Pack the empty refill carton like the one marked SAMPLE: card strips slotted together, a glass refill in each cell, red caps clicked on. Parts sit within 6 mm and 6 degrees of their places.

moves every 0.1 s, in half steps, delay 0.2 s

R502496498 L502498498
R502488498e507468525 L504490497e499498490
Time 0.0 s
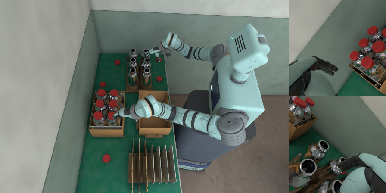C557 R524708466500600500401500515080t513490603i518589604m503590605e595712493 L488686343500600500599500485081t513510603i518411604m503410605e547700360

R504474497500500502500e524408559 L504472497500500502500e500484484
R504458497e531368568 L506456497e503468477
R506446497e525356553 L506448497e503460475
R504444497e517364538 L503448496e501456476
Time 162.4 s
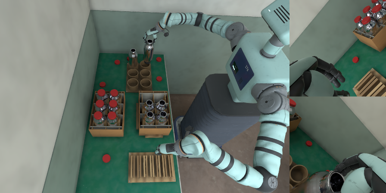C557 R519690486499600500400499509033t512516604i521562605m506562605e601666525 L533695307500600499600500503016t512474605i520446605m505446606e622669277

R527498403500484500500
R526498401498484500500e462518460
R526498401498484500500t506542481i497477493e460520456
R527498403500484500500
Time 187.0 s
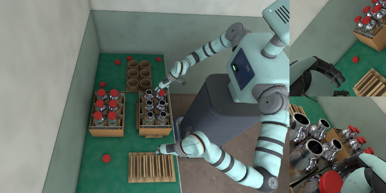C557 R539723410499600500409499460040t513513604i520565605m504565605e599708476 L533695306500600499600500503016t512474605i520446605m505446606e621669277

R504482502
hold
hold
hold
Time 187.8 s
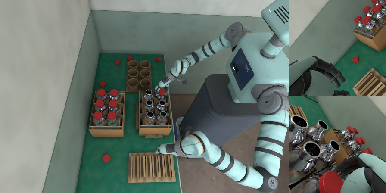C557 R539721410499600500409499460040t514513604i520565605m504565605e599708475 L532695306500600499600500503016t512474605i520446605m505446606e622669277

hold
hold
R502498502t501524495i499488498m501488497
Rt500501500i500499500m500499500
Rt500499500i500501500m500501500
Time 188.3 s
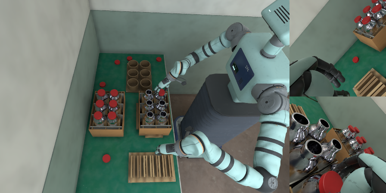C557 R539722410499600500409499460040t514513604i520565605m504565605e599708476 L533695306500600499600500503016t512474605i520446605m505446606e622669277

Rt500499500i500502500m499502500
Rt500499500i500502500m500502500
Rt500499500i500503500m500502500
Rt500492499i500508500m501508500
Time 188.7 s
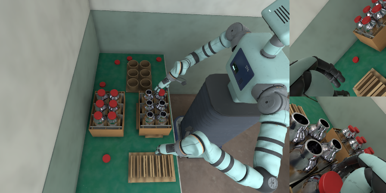C557 R539722410499600500409499460046t513509605i520568605m504567605e599708476 L533695306500600499600500503016t512474605i520446605m505446606e622669277

Rt500489500i500512500m501513500
hold
Rt500495500i499504500m501505500
Rt500499500
hold
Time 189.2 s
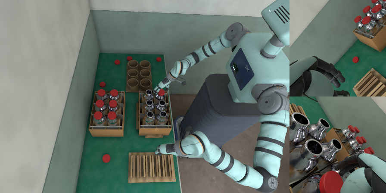C557 R539723410499600500409499460066t513500605i521579606m505579606e599708476 L533695306500600499600500503016t512474605i520446605m505446606e622669277

R502482502t500501500
R502456502
R503440518500502500500e480486501
R505438548500508500500
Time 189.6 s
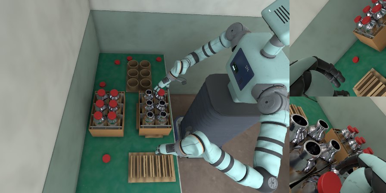C557 R539720410499600500408499460068t513499604i520579606m505579606e599708475 L533695306500600499600500503016t512474605i520446605m505446606e622669277

R508450577500514500500
R509468597500520500500
R508486605500522498500
R508500607502522498500
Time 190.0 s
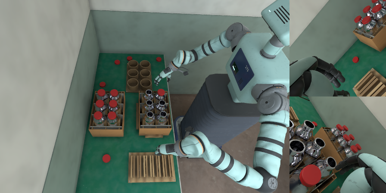C557 R540708422498600500406499467067t513500604i520579606m505579606e598706479 L532695306500600500600500503016t512474605i520446605m505446606e622669277

R508512607502522500500
R508524603500522500500
R509534599500522500500
R509540597502520500500
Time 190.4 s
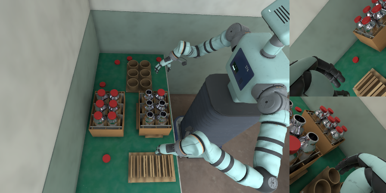C557 R541710445499600500401499483067t513500604i520579606m505579606e606707491 L533695306500600500600500503016t512474605i520446605m505446606e622669277

R509544597502520500500
R509548595502520500500
R507548593500520500500
R507546593500520500500
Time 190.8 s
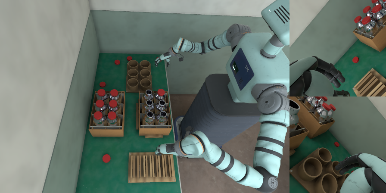C557 R543719466499600500400499499067t513500604i520579606m505579606e620708503 L533695307500600499600500503016t512474605i520446605m505446606e622669277

R509546593502520500500
R509546593502520500500
R509548593500520500500
R509546593500520500500
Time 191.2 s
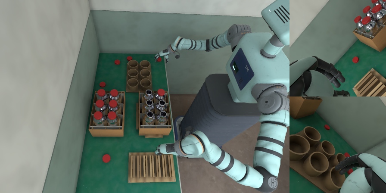C557 R544731487500600500401500514067t513500604i520579606m505579606e633707510 L533695307500600499600500503016t512474605i520446605m505446606e622669277

R509546591502520500500
R507546591502522502500
R507546591500520502500
R509546593500520500500
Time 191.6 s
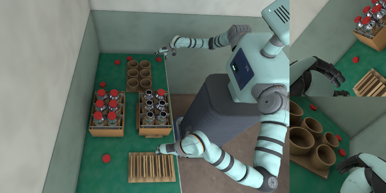C557 R546742508500600500404500529067t513500604i520579606m505579606e640705513 L533695307500600499600500503016t512474605i520446605m505446606e622669277

R507550585502520500500
R506554570502518500500
R505552548502512500500
R503546524
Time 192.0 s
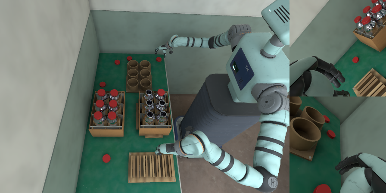C557 R547753527500600500410500544067t513500604i520579606m505579606e642704515 L533695307500600499600500503016t512474605i520446605m505446606e621669277

R502530506
R500510500500500502500
hold
hold
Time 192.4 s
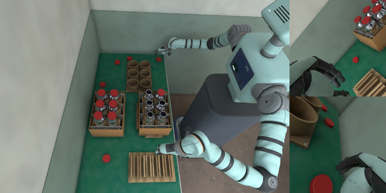C557 R547762533500600501412500547067t513500604i520579606m505579606e641705513 L532695307500600499600500503016t512474605i520446605m505446606e621669277

hold
hold
hold
R500498498
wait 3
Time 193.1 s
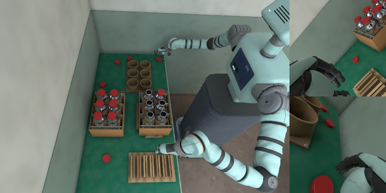C557 R547762532499600500412499547067t513500604i520579606m505579606e640705513 L533695307500600499600500503016t512474605i520446605m505446606e621669277

R500512498t500505500i500496500m500496500
R500526496
R502526496t499505500m500495500
R502524498t499505500i500496500m500495500
R502516500t500505500m500495500
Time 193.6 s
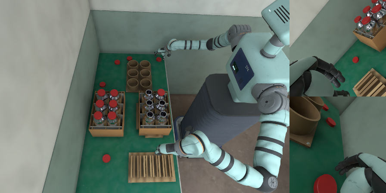C557 R547765532499600500412499547061t513503604i520576606m505577606e639706512 L533695307500600499600500503016t512474605i520446605m505446606e621669277

R502506500t500505500i500496500m500495500
Rt500504500i500496500m500495500
Rt500504500i500496500m500495500
Rt500504500i500496500m500494500
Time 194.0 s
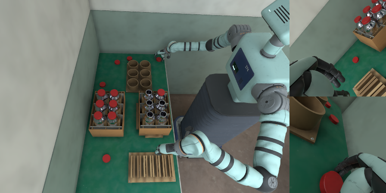C557 R547770532499600500412499547051t513508604i520572606m505571606e639707511 L533695307500600499600500503016t512474605i520446605m505446606e621669277

Rt500499500i500496500m500499500
Ri500495500
Ri500495500
Rt500508500i500497500m500496499
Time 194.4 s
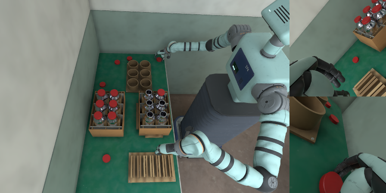C557 R547770532499600500412499547045t513510605i520568606m505567606e639707511 L533695307500600499600500503016t512474605i520446605m505446606e621669277

R502494500t502526495i499490498m500488496
R500472494t504541487i499482495m499481493
R501450482t504543483i498479494m499479492
R500440456500492500500t504543483i498477494m499477492
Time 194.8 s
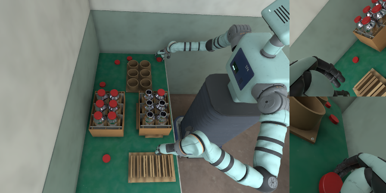C557 R547769532499600501412499547042t513511605i520565606m505566605e639707511 L533695307500600499600500503016t512474605i520446605m505446606e621669277

R498438430500484500500
R497442416498480498500
R497448410498480498500t504543482m501477492
R497450408498480500500
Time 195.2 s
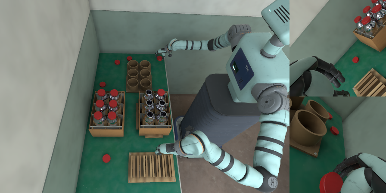C557 R546757522499600501409499542040t513513605i520565605m504566605e642707511 L533695307500600499600500503016t512474605i520446605m505446606e622669277

R497450408500480500500
R497450406500480500500
R495448406498480500500
R495448408498480500500
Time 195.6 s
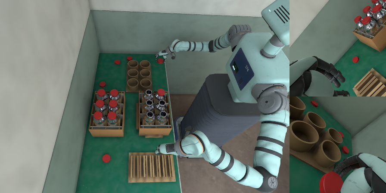C557 R545746502500600501404499527040t513513605i521565605m506566605e641708509 L533695307500600499600500503016t512474605i520446605m505446606e621669277

R497450408498480500500
R497450408498480498500
R497450410500480498500
R497450410500480500500
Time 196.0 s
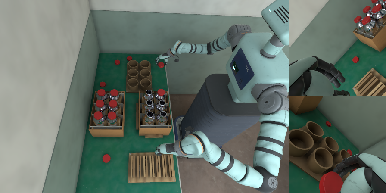C557 R544735481499600500401499513040t513513605i521565605m506566605e635711505 L533695307500600499600500503016t512474605i520446605m505446606e621669277

R497448408498480500500
R497448410498480500500
R497450410500480500500
R497450410500480500500
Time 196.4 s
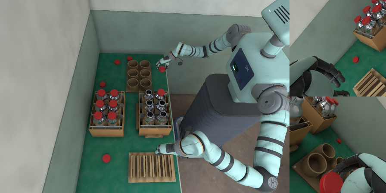C557 R544725461500600500400500497040t513513605i521565605m506566605e624713497 L533695307500600499600500503016t512474605i520446605m505446606e621669277

R497450410498480500500
R497454408498480500500
R497460406500480500500
R497470404500480500500
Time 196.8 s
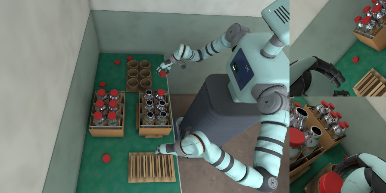C557 R542714440499600500402499482040t513513605i521565605m506566605e611712485 L533695306500600499600500503016t512474605i520446605m505446606e622669277

R497480402498478500500e455478451
R498492400498478500500e447468473
R498502400498480500500e449466475
R497506404498480500500e451462475
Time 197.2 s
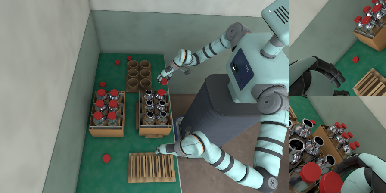C557 R541708418500600501406500467040t513513605i521565605m506566605e600709472 L533695306500600499600500503016t512474605i520446605m505446606e622669277

R497508408498480500500e451456479
R498508428498486500500e459460488
R501504454496490500500e468468494
R501500480e484482501
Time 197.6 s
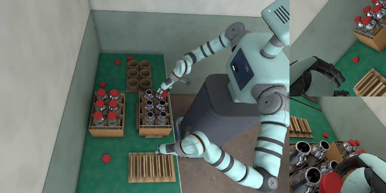C557 R540709395500600501412501452040t513513605i521565605m506566605e588700466 L532695306500600499600500503016t512474605i520446605m505446606e622669277

R500498498
Rt505537487i497480495m499480494
Rt504532490i497483496m499483495
hold
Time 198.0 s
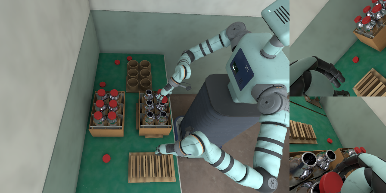C557 R540710389500600500414500449040t513513605i521565605m506566605e584695465 L533695306500600499600500503016t512474605i520446605m505446606e622668277

hold
hold
R504498504
hold
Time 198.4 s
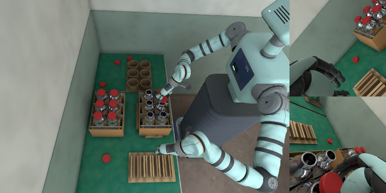C557 R540710389500600500414500449040t515512605i520565605m505565605e584695465 L533695306500600499600500503016t512474605i520446605m505446606e622669277

R502496504
Rt501532490
hold
R502506502500500502500
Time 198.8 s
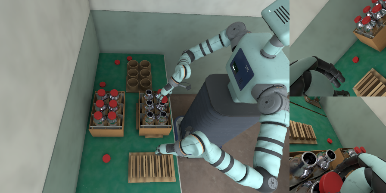C557 R540710389500600500414500449040t515512605i520565605m505565605e584696465 L533695306500600499600500503016t512474605i520446605m505446606e622669277

R502524502
R502534504
R500534504500500502500
R500530502
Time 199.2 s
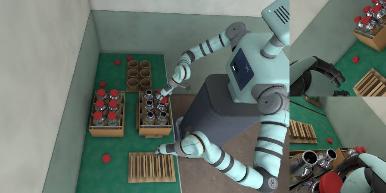C557 R540713389499600500414500449040t514512604i520565605m505565605e585697466 L533695306500600499600500503016t512474605i520446605m505446606e622669277

R502522502t500532490
R502516502
R502516502
R502516502
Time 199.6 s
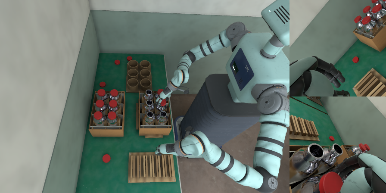C557 R540720389499600500414499449040t514512604i520565605m505565605e587699467 L533695306500600499600500503016t512474605i520446605m505446606e622669277

R502516502
R502518504t503537488i498482496m500482495
R502518504t504541485i499480495m500479493
Rt505544483i498478494m500478492
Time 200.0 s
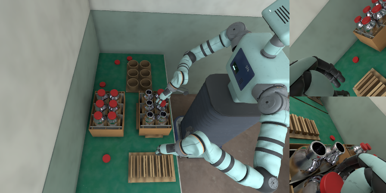C557 R540723389498600500414498449040t512511604i519564605m505565605e588699468 L533695306499600499600501503016t512474605i520446605m505446606e622669277

Ri498478494
hold
R502510504
R502500504
R502490504
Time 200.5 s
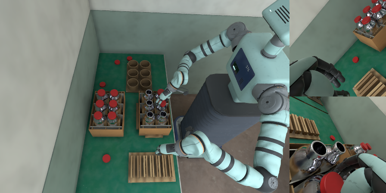C557 R540723389498600500414498449040t513512604i520564605m505565605e588700468 L533695306499600499600501503016t512474605i520446605m505446606e621669277

R502482502
R502478502t504542485i498480495m499479493
Rt503535489i498484496m499483495
Rt503533491i498485497
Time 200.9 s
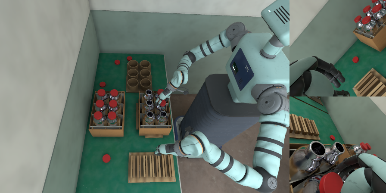C557 R540721389499600500414499449040t513512604i520564605m506565605e588699467 L532695306500600499600500503016t512474605i520446605m505446606e621669277

Rm500483495
hold
R502500502
R502504502
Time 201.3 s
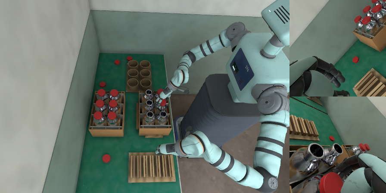C557 R540720389499600500414499449040t513511604i520564605m505565605e587699467 L533695306500600499600500503016t512474605i520446605m505446606e622669277

R502506502
R502508502
R502506502
Rt503535489i498483496m499482494
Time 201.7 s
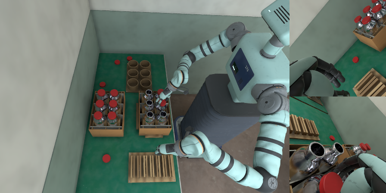C557 R540721389499600500414499449040t513512604i520564605m505565605e588699467 L532695306500600499600500503016t512474605i520446605m505446606e622669277

Rt503533491i498484497m499483495
Rt503537488i498482496m499481494
Rt503535489i498483496m500482494
Rt501518497i499491499m500491498
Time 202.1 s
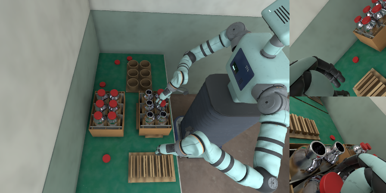C557 R540722389499600500414499449040t513512604i520564605m505565605e588700467 L533695306500600499600500503016t512474605i520446605m505446606e622669277

Rt500499500i501500500m501500500
Ri500501500m500501500
Rt500499500i500502500m500502500
Rt500499500i499502500m500502500
Rt500498500i500503500m500502500
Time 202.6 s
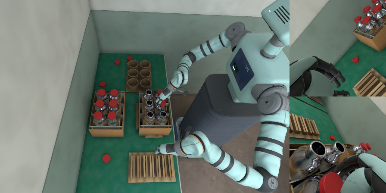C557 R540722389499600500414499449045t512509604i520566605m505567605e588700467 L533695306500600499600500503016t512474605i520446605m505446606e622669277

Rt500493500i500508500m500508500
Rt500490500i500513500m500513500
Ri500510500m500511500
Rt500496500i500505500m500505500
hold
